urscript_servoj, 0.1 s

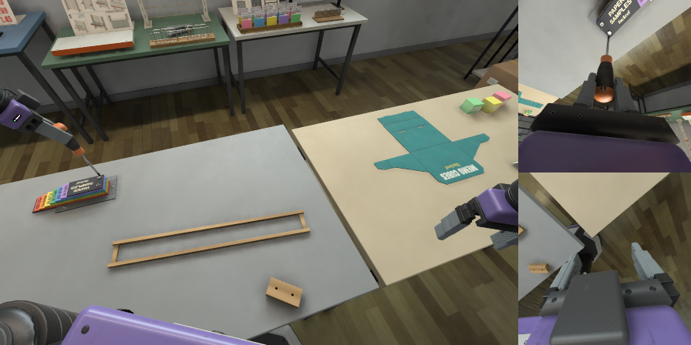R joints 149 89 44 126 -38 -125 81, 380 -360 1019, 0 0 -100, 0 -100 0, 94. L joints 89 94 105 83 69 105 110, 459 597 1051, 34 -17 -93, 45 89 0, 32. Torso joints 740. Base. Camera 124 14 1449, 61 12 -79, 19 -98 0
servoj([2.6051, 1.5610, 0.7636, 2.2028, -0.6665, -2.1752, 1.4114]) # right
rq_move(0) # right
servoj([1.5573, 1.6451, 1.8345, 1.4434, 1.2009, 1.8306, 1.9136]) # left
rq_move(167) # left
set_torso([0.740])
set_base([0.000, 0.000, 0.0000])

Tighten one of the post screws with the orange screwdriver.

servoj([1.5572, 1.6580, 1.8309, 1.4463, 1.2061, 1.8292, 1.9045]) # left
rq_move(254) # left
set_base([0.000, 0.000, -0.0001])
